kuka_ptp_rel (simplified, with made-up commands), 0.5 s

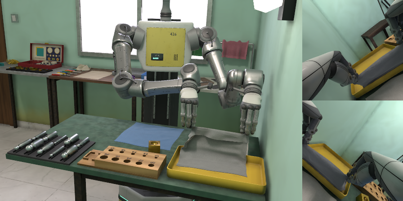R joints 56 7 -57 82 -3 -90 78, 730 66 907, 30 -5 -95, 94 -17 30, 0, tips 17 41 135, 26 54 136, 7 50 135, -11 51 132. L joints 35 17 -2 93 25 -70 -3, 783 258 907, 29 -9 -95, -91 30 -30, 0, tips 17 -41 135, 25 -50 134, 7 -54 137, -11 -52 132. Torso joints 698. Base. Camera 1780 -116 1303, -96 3 -28, 2 100 2

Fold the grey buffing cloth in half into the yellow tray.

R: PTP_REL {A1 -0.61, A2 -0.11, A3 -0.48, A4 -0.94, A5 -0.96, A6 1.25, A7 0.62}
L: PTP_REL {A1 -0.40, A2 -0.32, A3 -0.23, A4 -0.96, A5 -0.27, A6 1.62, A7 -0.43}
